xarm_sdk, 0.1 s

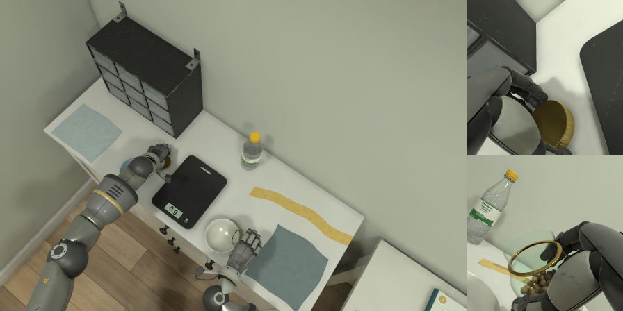R 472 -340 891, 57 -38 -73, 49 -56 67, 52, tips 20 5 104, 16 69 105, 3 69 106, -11 69 102, -25 61 91. L 789 -115 815, 2 -1 -100, -90 43 -2, 60, tips 12 -3 104, 16 -76 105, 2 -76 106, -11 -71 102, -23 -73 92. Camera 284 -221 1991, 39 -11 -92, -16 -99 5
right.set_servo_cartesian([471.7, -340.0, 891.0, 137.4, -7.5, 48.3])
right.set_gripper_position(544)
right.move_thumb(19.9, 4.8, 104.2)
right.move_index(16.3, 68.8, 105.3)
right.move_middle(3.4, 69.3, 106.5)
right.move_ring(-11.0, 68.6, 102.1)
right.move_little(-24.7, 61.3, 91.5)
left.set_servo_cartesian([789.4, -114.7, 814.6, -178.6, 0.3, -115.5])
left.set_gripper_position(631)
left.move_thumb(12.3, -3.3, 103.6)
left.move_index(15.9, -75.8, 105.4)
left.move_middle(2.1, -75.7, 105.8)
left.move_ring(-11.4, -70.8, 102.3)
left.move_little(-23.2, -72.8, 92.1)

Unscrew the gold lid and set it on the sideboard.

right.set_servo_cartesian([471.4, -340.0, 891.4, 137.4, -7.5, 48.3])
right.set_gripper_position(388)
right.move_thumb(18.9, 58.0, 84.2)
right.move_index(16.7, 36.0, 96.2)
right.move_middle(4.2, 48.3, 100.4)
right.move_ring(-10.1, 62.1, 101.1)
right.move_little(-23.1, 59.7, 91.3)
left.set_servo_cartesian([789.3, -114.7, 814.7, -178.6, 0.3, -115.5])
left.set_gripper_position(771)
left.move_thumb(12.3, 1.8, 104.4)
left.move_index(17.3, -82.8, 105.3)
left.move_middle(3.2, -83.7, 105.8)
left.move_ring(-10.4, -79.8, 102.2)
left.move_little(-23.2, -80.5, 89.5)
